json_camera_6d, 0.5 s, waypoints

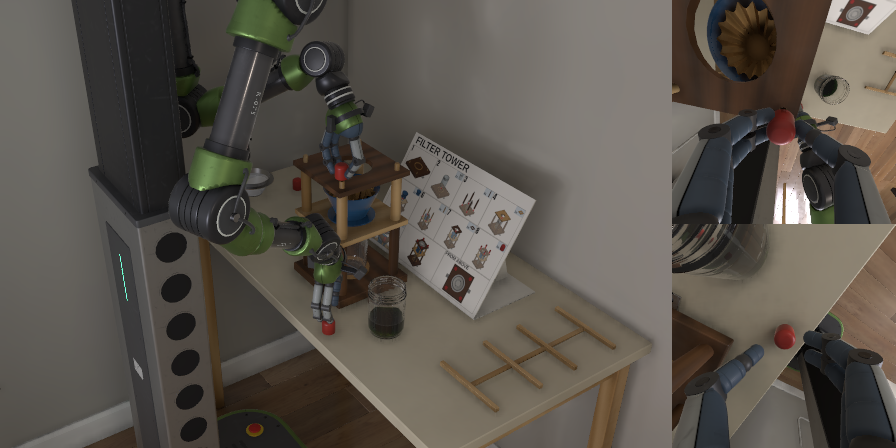R -14 183 1834, 1 85 52, -33 49 -81, 44, tips 0 -31 146, 12 29 147, -12 30 147. L 15 -116 1784, -2 85 53, 66 41 -63, 20, tips 0 18 145, 12 -18 146, -12 -20 146. Base. Camera 1170, 0 -86 -52
{"right": {"position": [-0.014, 0.183, 1.834], "rotation": [0.945, 0.163, -0.283, -0.326, 0.493, -0.807], "gripper": 0.044, "thumb": [0.000, -0.031, 0.146], "index": [0.012, 0.029, 0.147], "middle": [-0.012, 0.030, 0.147]}, "left": {"position": [0.015, -0.116, 1.784], "rotation": [0.752, -0.337, 0.567, 0.659, 0.410, -0.630], "gripper": 0.020, "thumb": [0.000, 0.018, 0.145], "index": [0.012, -0.018, 0.146], "middle": [-0.012, -0.020, 0.146]}, "base": [0.000, 0.000, 0.000]}

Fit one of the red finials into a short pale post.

{"right": {"position": [-0.014, 0.183, 1.834], "rotation": [0.945, 0.162, -0.283, -0.326, 0.493, -0.807], "gripper": 0.044, "thumb": [0.000, -0.031, 0.146], "index": [0.012, 0.030, 0.147], "middle": [-0.012, 0.030, 0.147]}, "left": {"position": [0.015, -0.107, 1.790], "rotation": [0.751, -0.334, 0.570, 0.660, 0.416, -0.626], "gripper": 0.005, "thumb": [0.000, 0.003, 0.139], "index": [0.012, -0.005, 0.141], "middle": [-0.012, -0.005, 0.141]}, "base": [0.000, 0.000, 0.000]}
